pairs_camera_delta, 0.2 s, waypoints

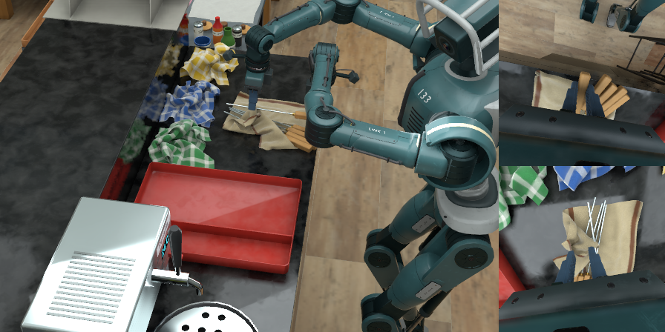R 10 -180 2090, -8 74 67, 15 -66 74, 25. L 200 -143 2118, -2 74 67, -17 66 -74, 16. Base. Camera 1359, 1 -74 -67

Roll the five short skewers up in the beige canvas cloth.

R: position x=+15 y=-7 z=+9 rotation rx=-0.1 ry=+1.1 rz=-1.2 | L: position x=+0 y=+0 z=+0 rotation rx=+0.0 ry=-0.1 rz=+0.1 grip=-8
